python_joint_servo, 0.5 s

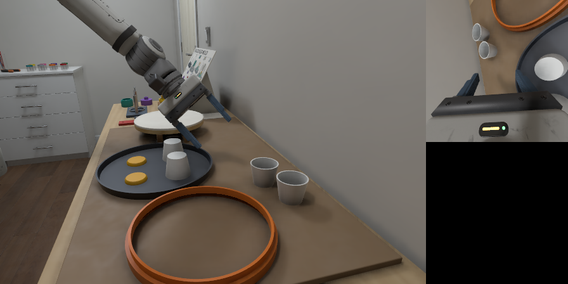R joints -16 38 96 -74 23 -12, 752 112 114, 66 -20 -72, -75 -13 -65, 82. Torso joints 470. Camera 787 -482 316, -5 93 -36, 100 4 -3
arm.servo_j([-0.280, 0.669, 1.684, -1.293, 0.401, -0.209])
arm.gripper.move(0.082)
torso.move(0.470)

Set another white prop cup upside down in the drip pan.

arm.servo_j([-0.255, 0.709, 1.607, -1.236, 0.416, -0.671])
